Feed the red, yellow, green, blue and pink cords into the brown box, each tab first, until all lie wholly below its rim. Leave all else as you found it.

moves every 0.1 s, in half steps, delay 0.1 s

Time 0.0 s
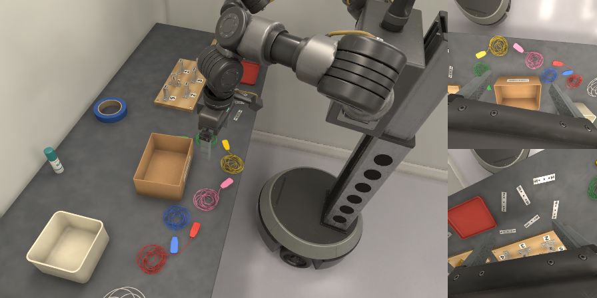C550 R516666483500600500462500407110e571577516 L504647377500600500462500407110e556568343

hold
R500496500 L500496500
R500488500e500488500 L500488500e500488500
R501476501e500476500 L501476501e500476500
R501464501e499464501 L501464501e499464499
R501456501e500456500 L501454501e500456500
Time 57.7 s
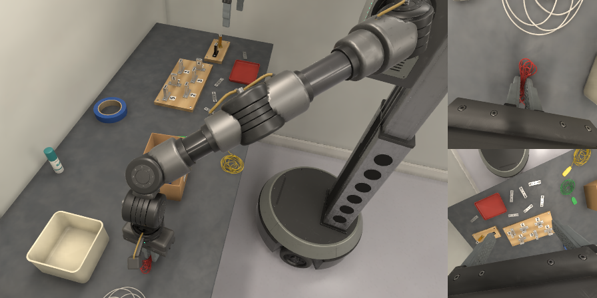C550 R516618483500600500462500407110e570529516 L467697322497600492407500538017e521604358

L500502500500500500483
hold
hold
hold
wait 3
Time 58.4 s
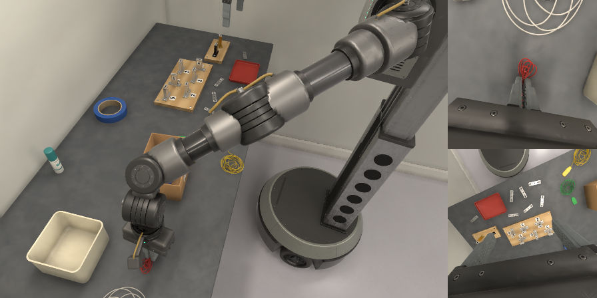C550 R516618483500600500462500407110e570529516 L467697322497600492407500538004e521604357

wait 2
L500484500
L501462501
L500430506
L502406515500502500500
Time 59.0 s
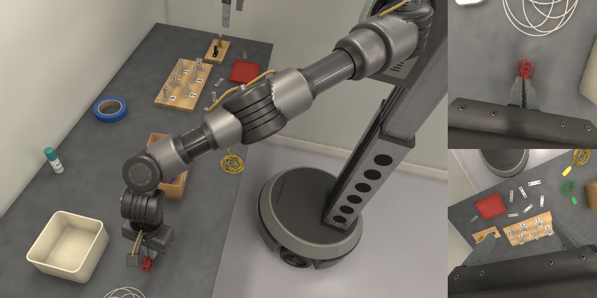C550 R516618483500600500462500407110e570529516 L466693322497600492407500538004e522600355

L503394535500512506500
L503396554502522510500
L501398568502528513500
L501404576502528513500
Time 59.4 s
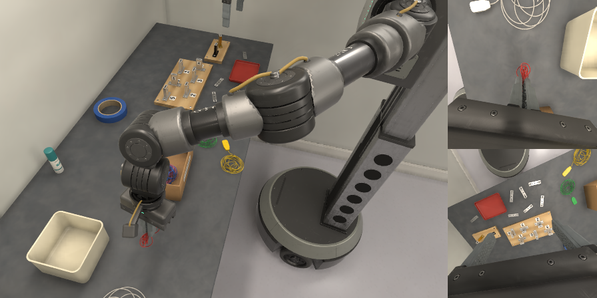C550 R516618483500600500462500407110e570529516 L467672330491599493412495547004e529583341

L500408581502528513500
L500410581502528513500
L499408582502530513500
L500408581502530513500
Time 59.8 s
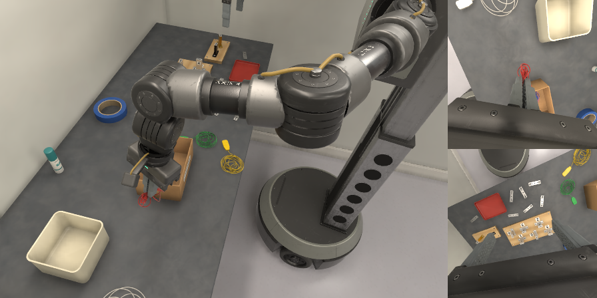C550 R516618483500600500462500407110e570529516 L467653345480598496423487563003e537574332

L500406581502530513500
L500408581502528513500e504466501
L500408584502528513500e502450507
L500408584502528513500e503444508
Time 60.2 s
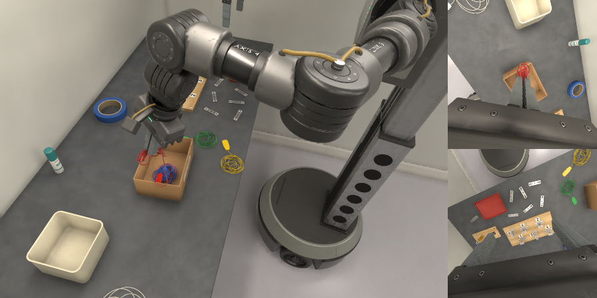C550 R516618483500600500462500407110e570529516 L467634361471596502439480577003e539569330

L501410579502528513500e499446513
L502418572501526511500e499456513
L502436558500522508500e498466511
L501456538500514506500e499474510
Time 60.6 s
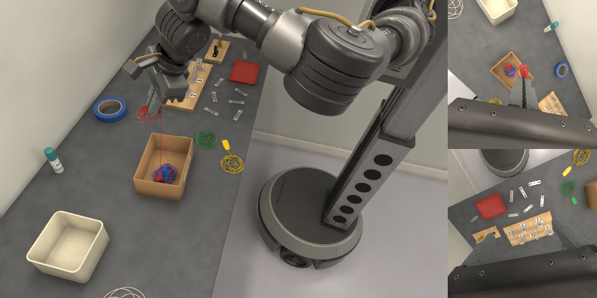C550 R516618483500600500462500407110e571529516 L468617377463593509457475586003e539558333

L500476518502508504500e502484504
L499492507
hold
hold
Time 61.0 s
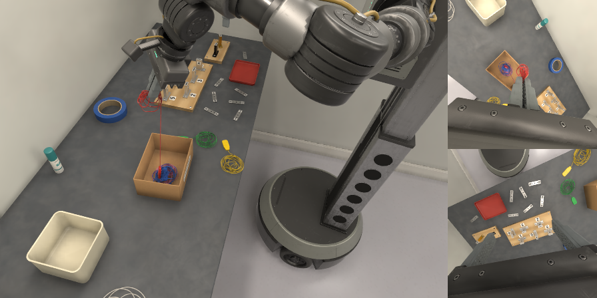C550 R516618483500600500462500407110e571529516 L468613380462592511461473588003e539555334

hold
hold
hold
hold
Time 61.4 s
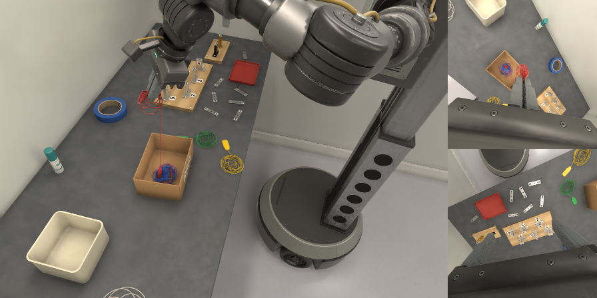C550 R516618483500600500462500407110e571529516 L468613380462592511461473588003e539555334

hold
hold
hold
hold
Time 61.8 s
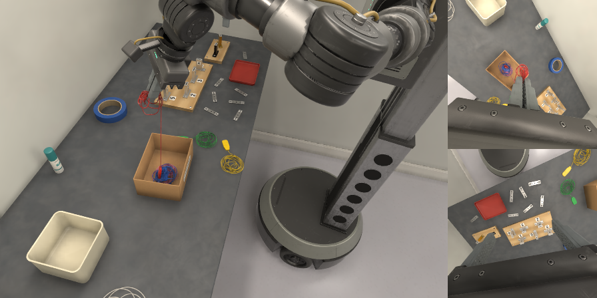C550 R516618483500600500462500407110e571529516 L468613380462592511461473588003e539555334

hold
hold
hold
hold
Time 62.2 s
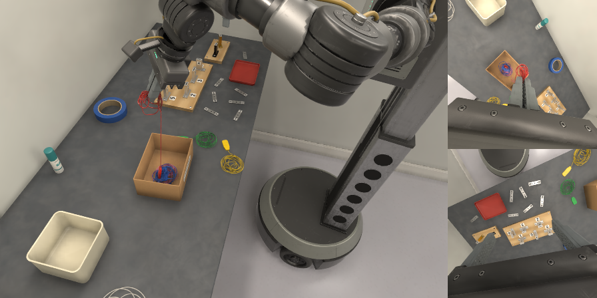C550 R516618483500600500462500407110e571529516 L468613380462592511461473588003e539555334

L500514500500500497500
L500534500498500493500
L501562501498500490500
L501584501497500489500
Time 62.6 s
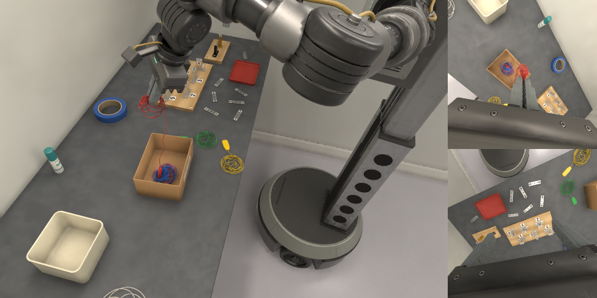C550 R516618483500600500462500407110e571529516 L468619380465593510460476588003e538557335

L500604500496500486500
L500614500496502483500
L500618500495502482500e463526532
L500616500493500483500
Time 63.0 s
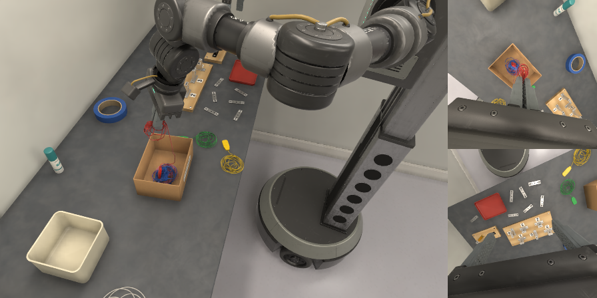C550 R516618483500600500462500407110e571529516 L468638380475596508459482589003e533561338

L501616501495500485500e460542539
L501616501496500483500e461554537
L501616499496500483500
L501614499496500483500
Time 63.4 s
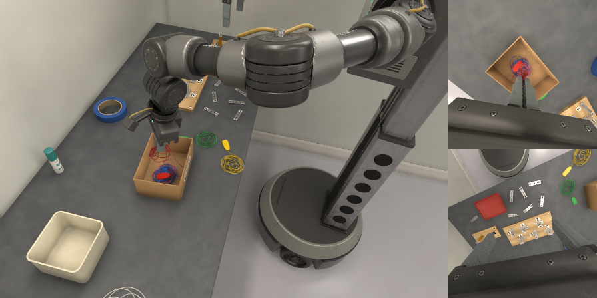C550 R516618483500600500462500407110e571529516 L467662380487599504457490590003e525569346

L501608501495500485500
L500594503495500488500
L501572501495500490500
L501548499497500492540
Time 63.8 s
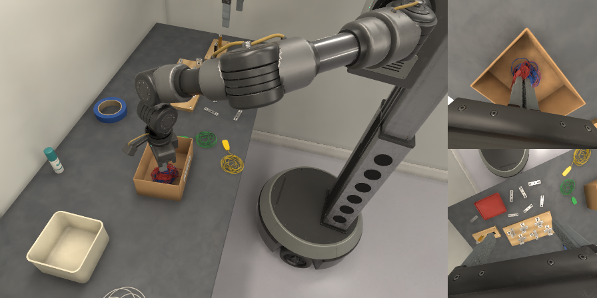C550 R516618483500600500462500407110e571529516 L468685381498600501456499590003e517582359

L500524500498500496540
L500510500500500500540
L501502499500500500536
hold
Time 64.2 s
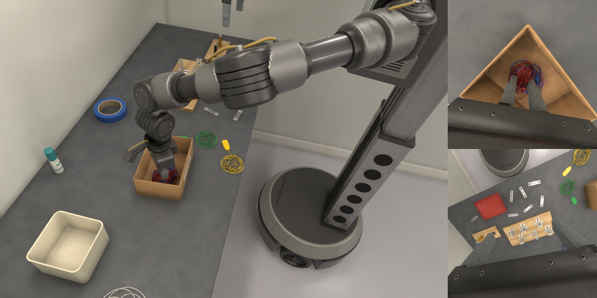C550 R516618483500600500462500407110e571529516 L467688380500600500456500590029e516585361

hold
hold
hold
hold
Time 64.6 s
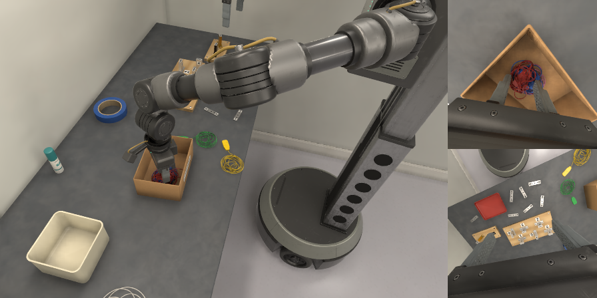C550 R516618483500600500462500407110e571529516 L468688380500600500456500590044e516585361

hold
hold
L501484501
L500464503
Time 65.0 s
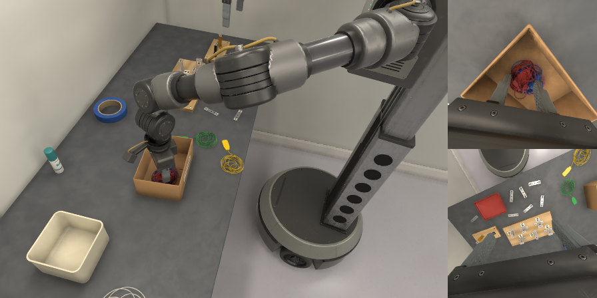C550 R516618483500600500462500407110e571529516 L468688380500600500456500590044e516584361

L499436504
L502418510
L508418536500506500500
L513432566500514500500
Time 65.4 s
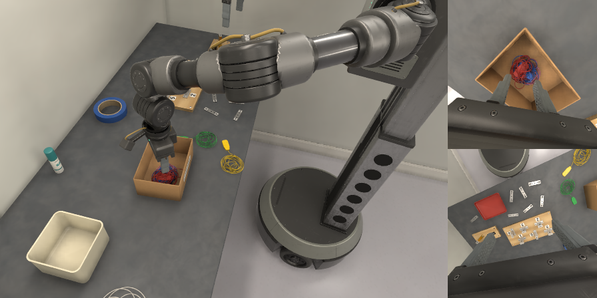C550 R516618483500600500462500407110e571529516 L468675382500600500456500590044e517578358

L516460593500520500500
L517486604499520499500
L517500612499522499500
L520506609500522500500e475496564
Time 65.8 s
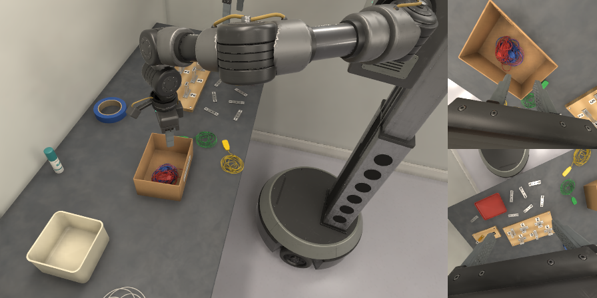C550 R516618483500600500462500407110e571529516 L471668400500600500468500595044e515573363

L518520605500524500500
L518538594500526500500
L514562572501526499500
L508578548501524499500
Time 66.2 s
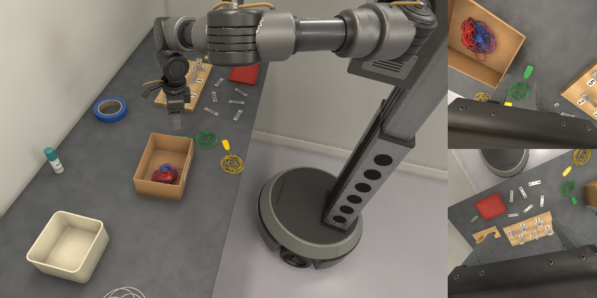C550 R516618483500600500462500407110e571529516 L475673420500600499485501599044e510575377

L504570522500518500500
L502550507501512501500
L500524500501506501500
hold
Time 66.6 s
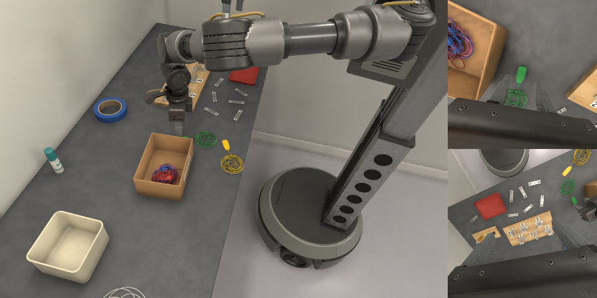C550 R516618483500600500462500407110e571529516 L476686424500600500497500600044e508584384

L501500501
hold
hold
L501510499
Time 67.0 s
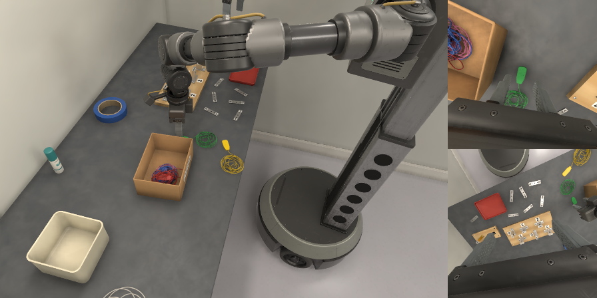C550 R516618483500600500462500407110e571529516 L476687425500600500497500600044e508584384

L503522497
L506536497500498500500
L504542498
L503540500
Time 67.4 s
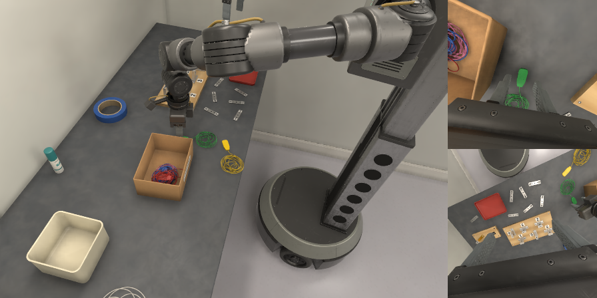C550 R516618483500600500462500407110e571529516 L477692424500600500496500600044e508586385

L500530500
L500516500
L501506499500500500460
L501502501500500500460
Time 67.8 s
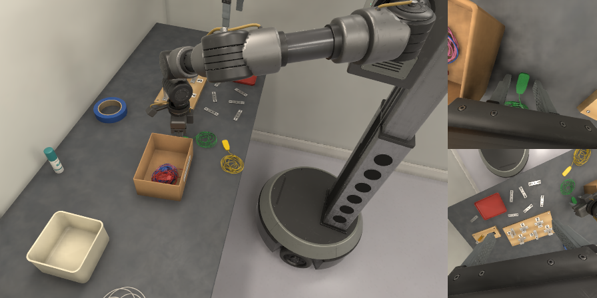C550 R516618483500600500462500407110e571529516 L476697424500600500496500600044e509591386

L500502500500500500460
L500502500500500500466
L500500500
hold
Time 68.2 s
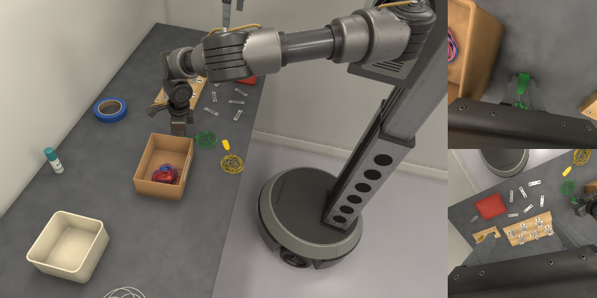C550 R516618483500600500462500407110e571529516 L477697424500600500496500600019e509591386

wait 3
L500482500
L500462500
L500432500500498500500e498452485
L501412499500496500500e503436479
L499396486500496500500
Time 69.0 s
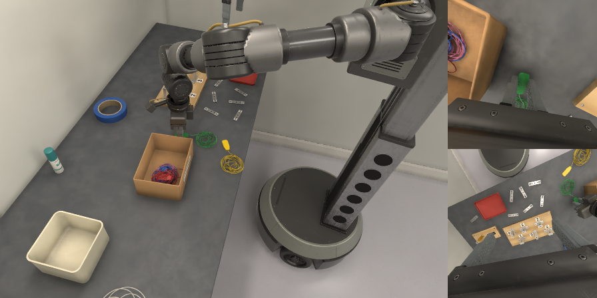C550 R516618483500600500462500407110e571529516 L476688424500600500495500600019e508583383

L494398468500496500500
L487420437500494500500
L480450412499494499500
L478476396499494499500
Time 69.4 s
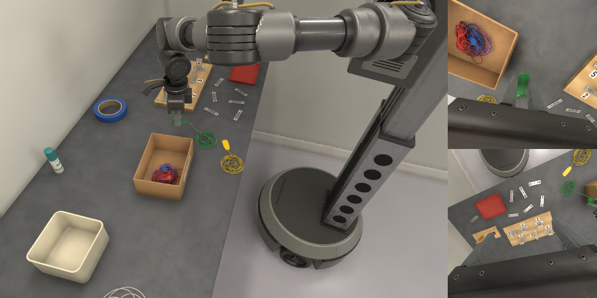C550 R516618483500600500462500407110e571529516 L475670415499600500492500600019e511573372

L476492401
L483500423500496500500
L489500447
L494500473
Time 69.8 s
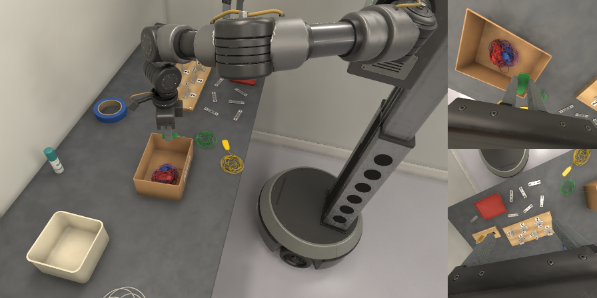C550 R516618483500600500462500407110e571529516 L470668397500600500489500599019e515573364

hold
hold
hold
hold
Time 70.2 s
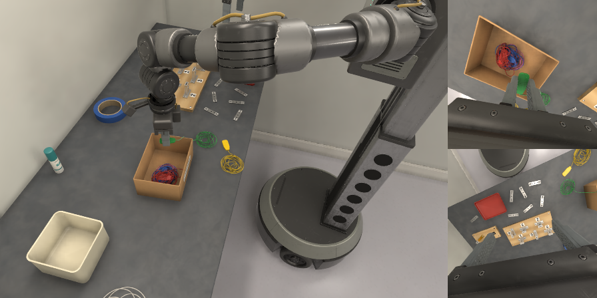C550 R516618483500600500462500407110e571529516 L470668395500600500488500599019e515573363

hold
hold
L501498501
hold
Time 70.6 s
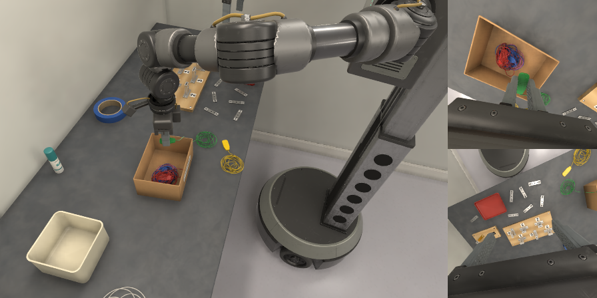C550 R516618483500600500462500407110e571529516 L470668395500600500489500599019e515573363

L500502500
L500514500
L500530500
L500550500e493522510
L500566500
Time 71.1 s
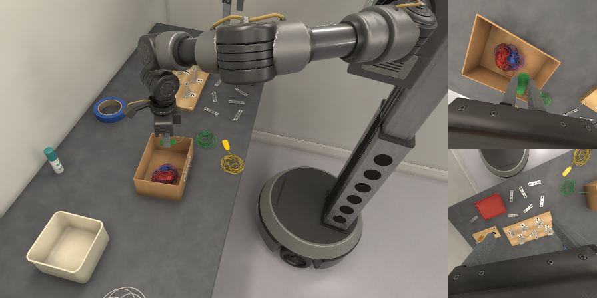C550 R516618483500600500462500407110e571529516 L470672395500600500488500599019e514575364

L501576499
L501574499
L501558499
L500538500500500500519
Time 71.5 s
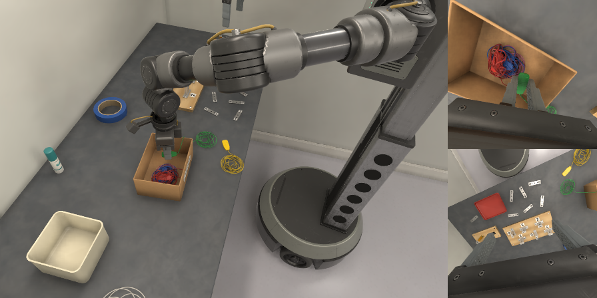C550 R516618483500600500462500407110e571529516 L470685395500600500488500599019e513582367

L500520500
L501508501
hold
L500500500
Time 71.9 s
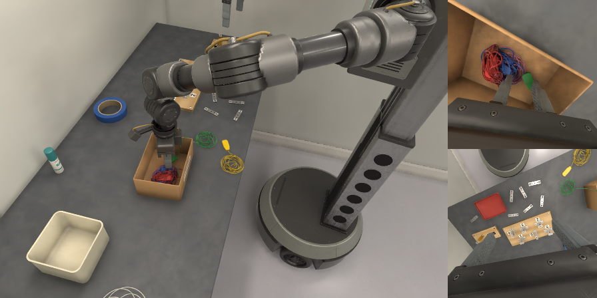C550 R516618483500600500462500407110e571529516 L470691395500600500489500599038e513586369

hold
hold
hold
hold
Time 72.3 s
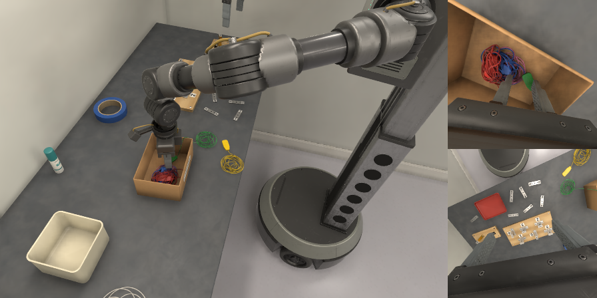C550 R516618483500600500462500407110e571529516 L470691395500600500488500599038e513586369

hold
hold
hold
hold
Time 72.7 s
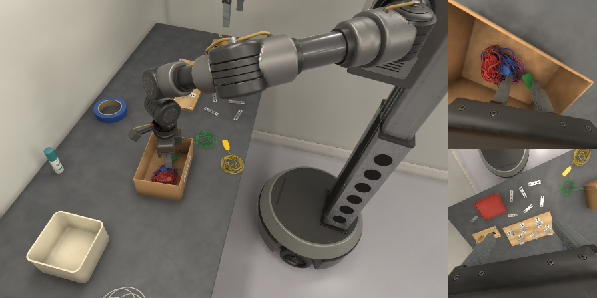C550 R516618483500600500462500407110e571529516 L470691395500600500488500599038e513586369

hold
hold
hold
L500484500
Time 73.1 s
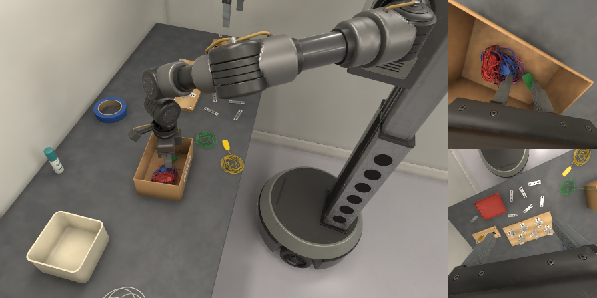C550 R516618483500600500462500407110e571529516 L470691395500600500488500599038e513586369

L500466500
L501440501
L504422504500500500540
L515412516500500500540
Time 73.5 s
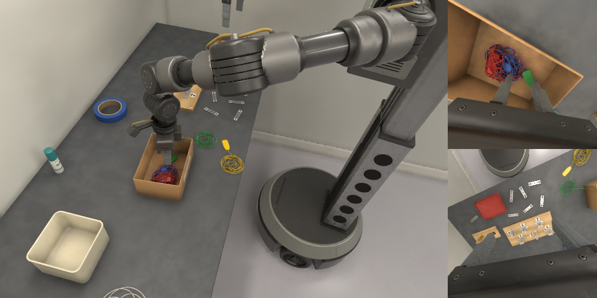C550 R516618483500600500462500407110e571529516 L470685395500600500488500599038e513582367

L530416532500500500540e509446484
L548442554500500500540e505460494
L563472570500500500540e499476507
L571494580500500497528e492496517
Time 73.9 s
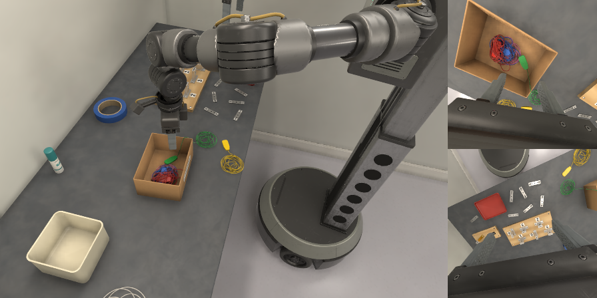C550 R516618483500600500462500407110e571529516 L475669401499600500488500599069e515572363

L569506579e487504529
L566528573
L562546569
L549564553
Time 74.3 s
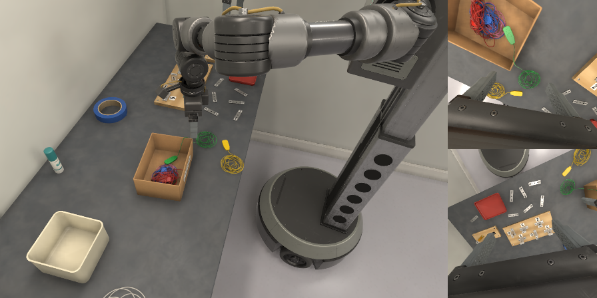C550 R516618483500600500462500407110e571529516 L491672418500600500488500599097e512574370

L536572538
L521562522
L509544511
L504522504
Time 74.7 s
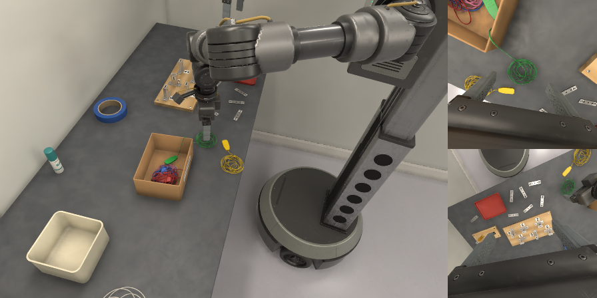C550 R516618483500600500462500407110e571529516 L497684425501600500488500599097e510581375

hold
hold
hold
hold
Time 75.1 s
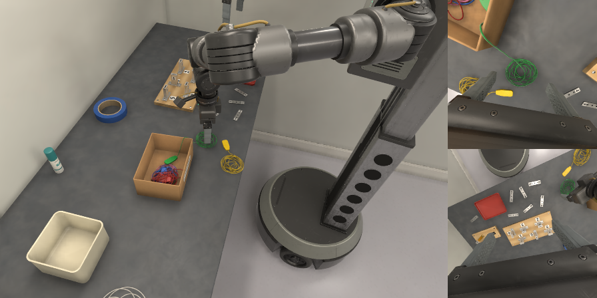C550 R516618483500600500462500407110e571529516 L498686425501600500488500599097e510583376

L500512500
L501526499
L503538497
L503542497
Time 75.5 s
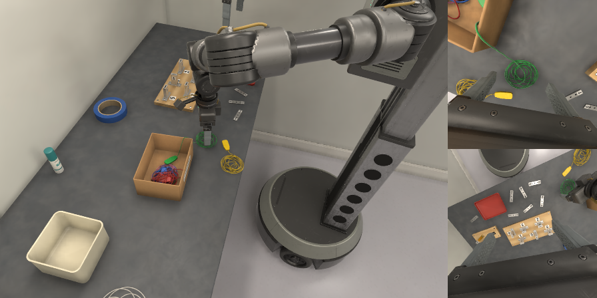C550 R516618483500600500462500407110e571529516 L498691425501600500488500599097e510586376

L501540499e499520510
L501532499
L500518500
L500506500500500503460
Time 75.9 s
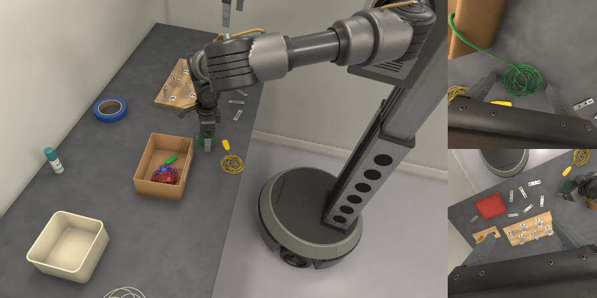C550 R516618483500600500462500407110e571529516 L498697424501600500488500599097e510589378

L501502501500500503460
L501502501500500500460
L500502500500500500460
L500502500500500500490
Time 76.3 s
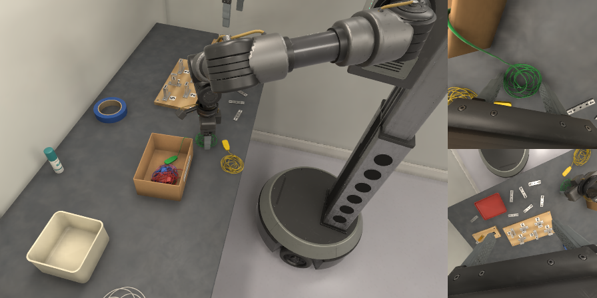C550 R516618483500600500462500407110e571529516 L498698424500600500488500599057e510590378

L500502500500500500490
L500502500499500499490
L500502500500500500460
L500502500500500500490
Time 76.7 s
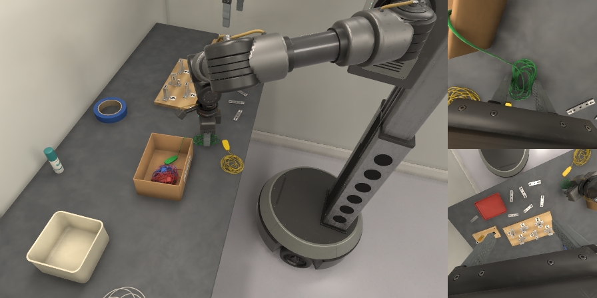C550 R516618483500600500462500407110e571529516 L498697424500600500488500599034e510590378

L500502500500500500490
L500502500500500500492
L500502500500500500492
L500502500500500500492
hold
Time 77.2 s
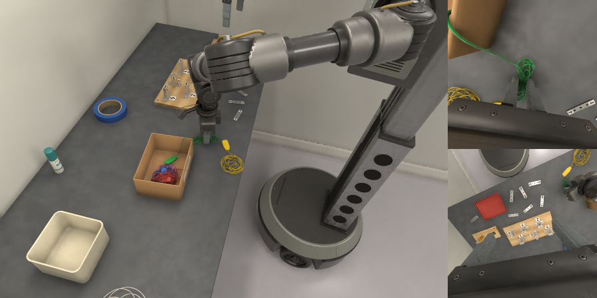C550 R516618483500600500462500407110e571529516 L498698424500600500488500599016e510590378

L500502500500500500493
hold
hold
hold
